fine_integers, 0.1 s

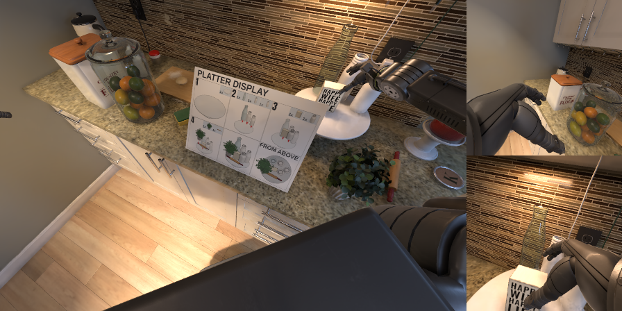R 514 -564 223, 56 15 -82, 62 -72 29, 74, tips 12 -4 105, 20 82 105, 5 83 105, -8 33 58, -18 33 49. L 583 370 316, 49 -62 -61, -81 -58 -6, 74, tips 12 4 105, 20 -83 106, 5 -83 106, -8 -34 55, -18 -32 50. Base. Head -19 55. Camera 120 -24 575, 54 -18 -82, -32 -95 0
51390,-56372,22256,26923,11314,9236,7395,1232,-405,10461,1974,8244,10544,512,8256,10515,-800,3293,5759,-1818,3343,4865,58271,37001,31597,22425,-11947,11389,7420,1244,405,10482,1986,-8285,10562,518,-8266,10565,-831,-3370,5532,-1829,-3245,4968,0,0,0,-3301,9674

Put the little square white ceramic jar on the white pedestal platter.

49328,-56949,24205,27027,11287,9218,7396,1220,-391,10462,1948,8229,10539,487,8273,10506,-809,3401,5521,-1798,3294,4985,58311,37044,31617,22433,-11949,11399,7421,1246,408,10483,1982,-8374,10554,515,-8303,10561,-836,-3401,5474,-1812,-3237,4965,-21,-10,0,-3293,9675
